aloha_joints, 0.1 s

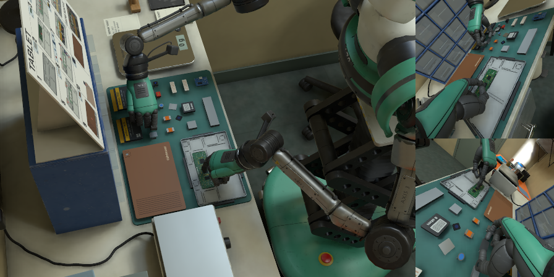R joints 67 21 -61 47 95 -75 -82, 584 -112 10, 0 0 -100, -9 100 0, 11, tips 18 28 106, 18 65 107, 6 43 72, -10 40 64, -21 39 58. L joints 21 40 -39 124 27 -74 27, 412 101 22, -8 2 -100, -90 43 8, 0, tips 32 -78 94, 28 -110 122, 5 -41 64, -10 -38 59, -22 -37 55. Torso joints 228. Base. Camera 604 914 1370, -10 -57 -82, -99 15 1
[0.365, 0.702, -0.684, 2.163, 0.464, -1.288, 0.464, 0.00, 0.032, -0.078, 0.094, 0.028, -0.110, 0.122, 0.005, -0.041, 0.064, -0.010, -0.038, 0.059, -0.022, -0.037, 0.055, 1.175, 0.372, -1.056, 0.820, 1.657, -1.307, -1.436, 0.12, 0.018, 0.028, 0.106, 0.018, 0.065, 0.107, 0.006, 0.043, 0.072, -0.010, 0.040, 0.064, -0.021, 0.039, 0.058, 0.228, 0.000, 0.000, 0.000]

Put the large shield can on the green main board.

[0.412, 0.676, -0.695, 2.149, 0.496, -1.378, 0.455, 0.00, 0.032, -0.078, 0.094, 0.030, -0.110, 0.122, 0.005, -0.041, 0.064, -0.010, -0.037, 0.059, -0.021, -0.037, 0.055, 1.178, 0.377, -1.055, 0.828, 1.656, -1.310, -1.430, 0.00, 0.018, 0.030, 0.105, 0.019, 0.061, 0.106, 0.006, 0.043, 0.069, -0.010, 0.040, 0.061, -0.020, 0.039, 0.056, 0.228, 0.000, 0.000, 0.000]
